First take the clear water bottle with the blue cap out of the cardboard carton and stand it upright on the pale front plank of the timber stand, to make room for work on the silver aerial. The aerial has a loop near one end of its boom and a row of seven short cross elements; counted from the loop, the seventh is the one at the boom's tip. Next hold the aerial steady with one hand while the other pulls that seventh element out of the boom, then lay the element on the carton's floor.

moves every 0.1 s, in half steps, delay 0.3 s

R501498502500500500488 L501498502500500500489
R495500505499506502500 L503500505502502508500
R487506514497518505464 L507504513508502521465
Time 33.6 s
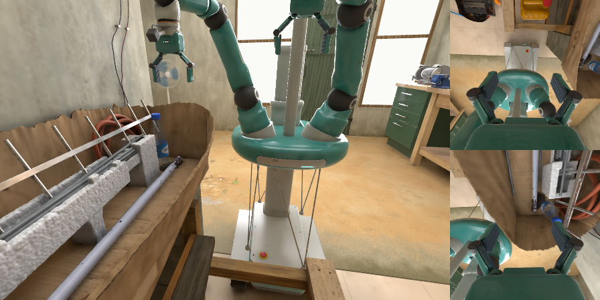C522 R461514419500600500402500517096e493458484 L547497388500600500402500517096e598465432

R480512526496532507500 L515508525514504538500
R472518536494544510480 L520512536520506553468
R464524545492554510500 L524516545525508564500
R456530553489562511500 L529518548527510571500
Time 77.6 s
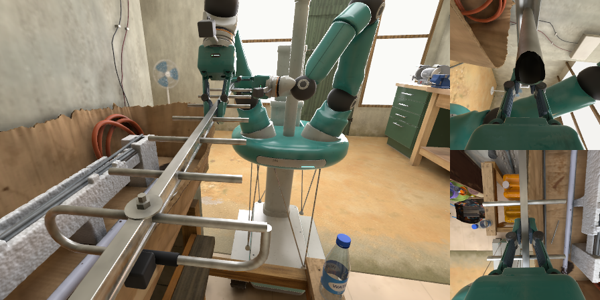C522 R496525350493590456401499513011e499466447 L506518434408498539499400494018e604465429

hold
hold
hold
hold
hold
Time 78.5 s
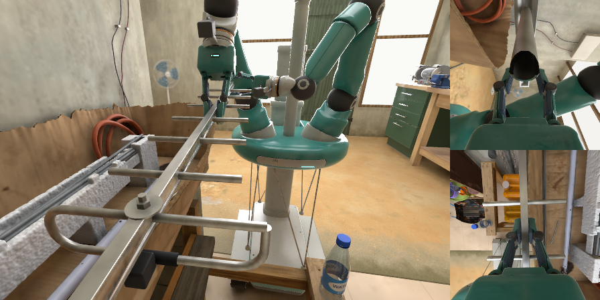C522 R496525350493590456401499513011e499466447 L506518434408498539500400495045e604465429

R465444507499500504500 L588500464496500491500
R441424513499500511500 L596500462491500473500
R419420521500500525500 L594502465487500460500
R397432531502500545500 L588502466486500456500
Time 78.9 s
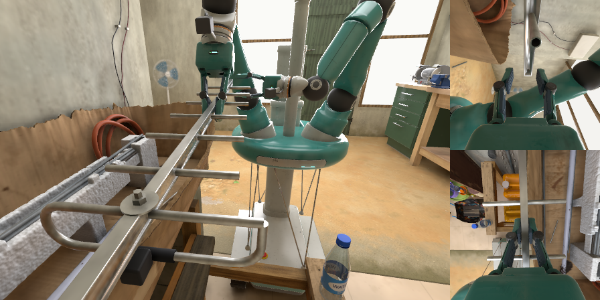C522 R494523350493590457401499513011e499466448 L516518429408498539500400495045e612464428

R384448537504500561500 L570502469488498462500
R378456539503500567500 L550502477492498471500
R375460537503500567500 L529502486495500483500
R375464537504500569500 L513500494
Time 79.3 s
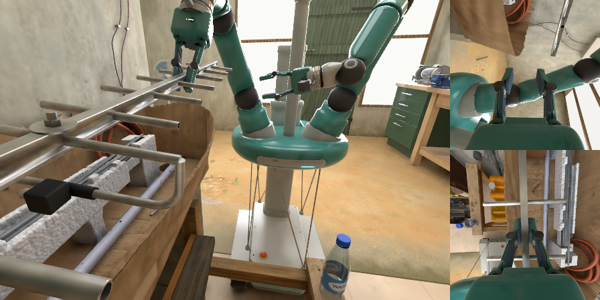C522 R478508355477588458403481512011e498465450 L536519422410523538476403503045e630459436

R375478537506500571500
R379498534506498571500 L501496502499500498500
R388526530507498564500
R401556524508498554500
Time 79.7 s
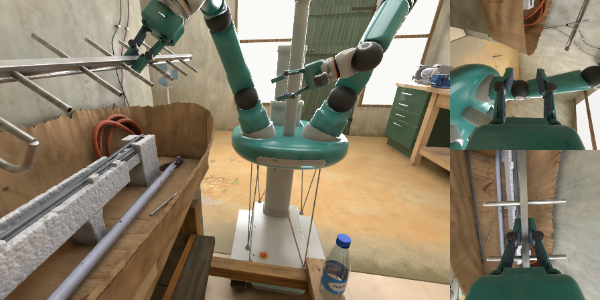C522 R451500362439568461423437511011e495463457 L543519418414537536463407506045e635458441

R415580516508500545500
R428592511507500542500
R446590508505498534500
R467580507503498520500
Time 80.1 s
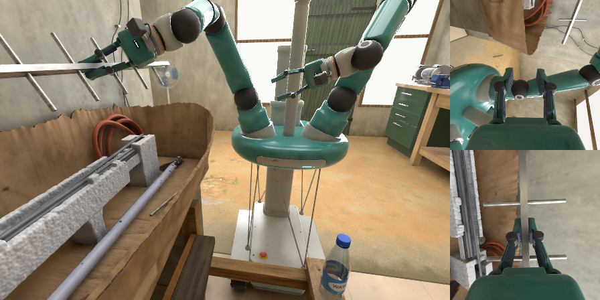C522 R427505369414536463459409507011e490465458 L544519418415538536462408506045e635458441

R481570505502500508500 L501498502
R491566504
R495562503
R497552503500500500500
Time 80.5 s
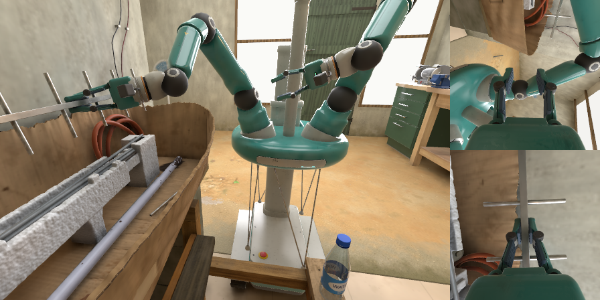C522 R414524370408516463482402503011e482474450 L543519418415538536462408506045e635458441

R499534502
R501514502
hold
hold
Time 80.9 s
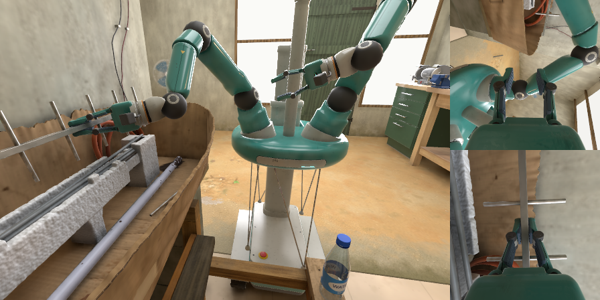C522 R413537371408515463483401503011e478481445 L543519418415538536462408506045e635458441

hold
hold
R500494500
hold
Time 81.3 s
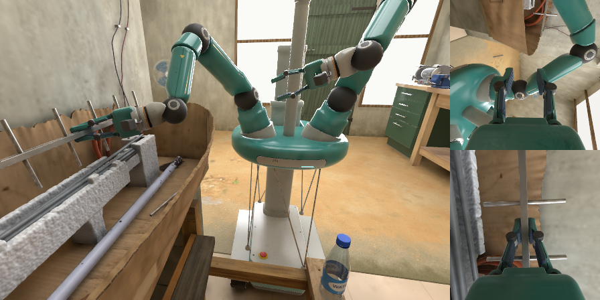C522 R413540371408515464483402502011e478482444 L543519418415537536462408506045e635458441

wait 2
R501498502
R501502502498498499500
R502508501498496499500
R502508501498496499500
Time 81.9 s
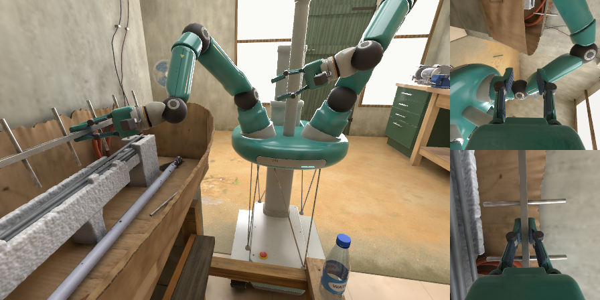C522 R413539371408515464483402502011e478482444 L543519418415537536462408506045e635458441

R502508501499496498500
R502508501499496496500
R502508501497498497500
R501508502497500497500
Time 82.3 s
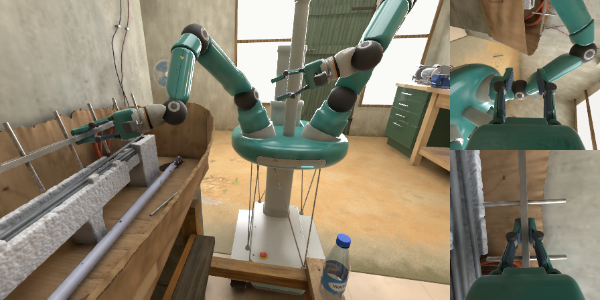C522 R413541371409516461482402503011e477482444 L543519418415538536462408506045e635458441

R501508502498500494500
R500510500500498494500
R500512500500498492500
R502516499500498485500
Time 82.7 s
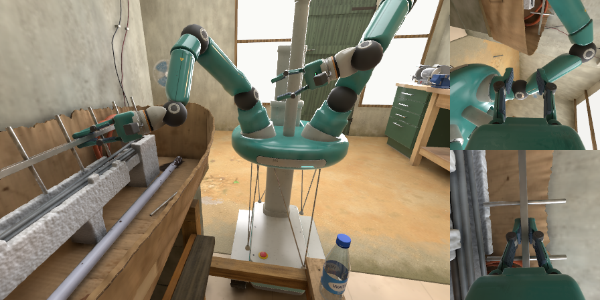C522 R413544371410518460479402504011e476482444 L543519418415537536462408506045e635458441

R502516499501500481500
R502514499502498477500
R500500500497500480500
R501496502497500488500
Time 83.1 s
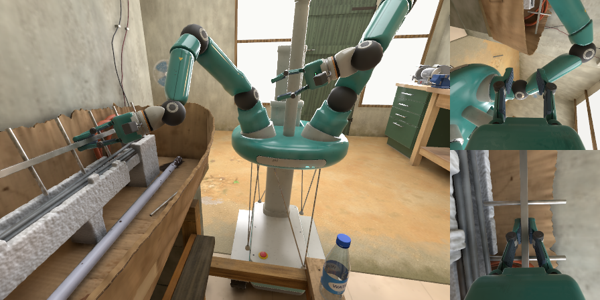C522 R413547371412524459471405506011e476482445 L543519418415537536462408506045e635458441

R502496501497500497500
hold
hold
R500496500498500501521
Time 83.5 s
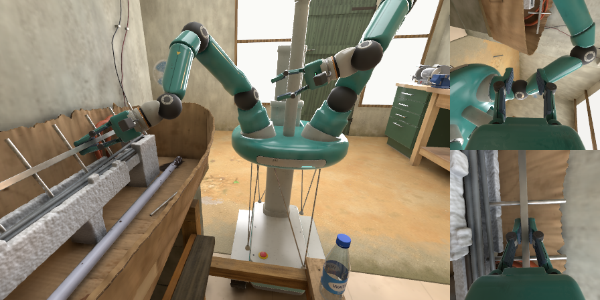C522 R413548371416534459460408506011e477480447 L543519418415537536462408506045e635458441

hold
hold
R501496502
hold
hold
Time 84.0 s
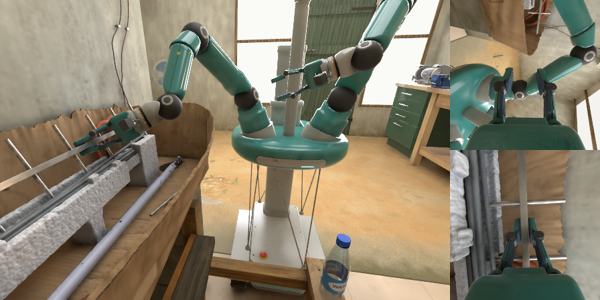C522 R413548370415534459460408506016e477480447 L543519418415537536462408506045e635458441

R505496505
R522490513
R536480519
R543470522
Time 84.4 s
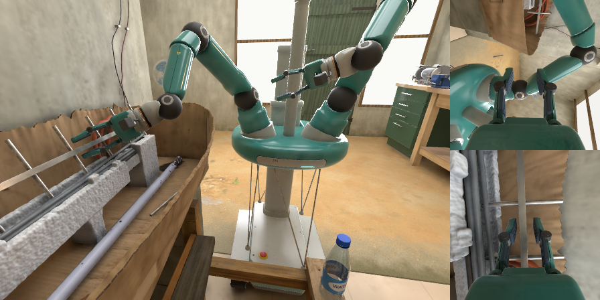C522 R413548371415534459460408507032e477480447 L543519418415537536462408506045e635458441

R542456520500500500508
R541436520
R538418519502500499515
R536410517
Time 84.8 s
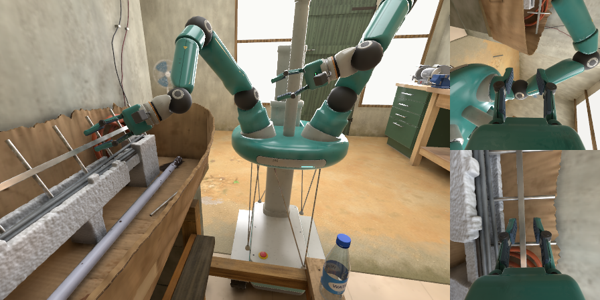C522 R421543374415534458460408507032e479476450 L543519418415537536462408506045e635458441

R531416515500500500506
R521436511
R512458507
R505480503
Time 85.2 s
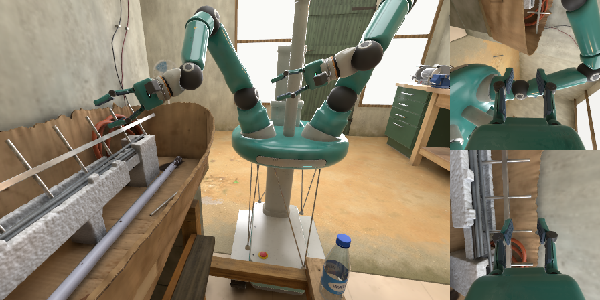C522 R429527378416534459460408506049e486467459 L543519418415537536462408506045e635458441

hold
hold
hold
hold
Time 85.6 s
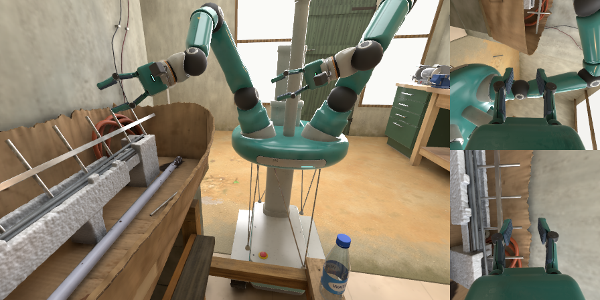C522 R431520379416534459460408506050e489463465 L543519418415537536462408506045e635458441

hold
hold
hold
hold
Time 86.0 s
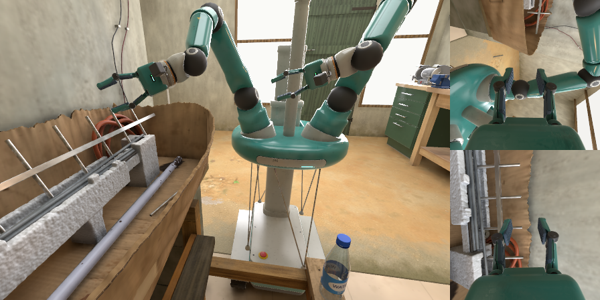C522 R431520379415534459460408506050e489463465 L543519418415537536462408506045e635458441

hold
hold
hold
hold
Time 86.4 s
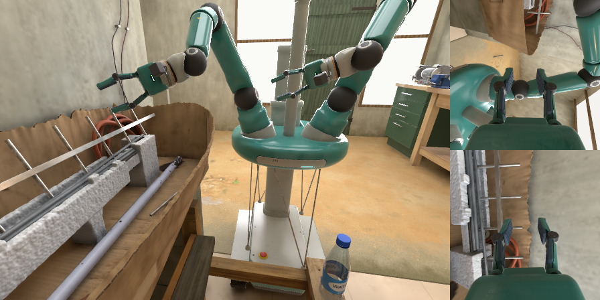C522 R431520379415534459460408506050e489463465 L543519418415537536462408506045e635458441

done
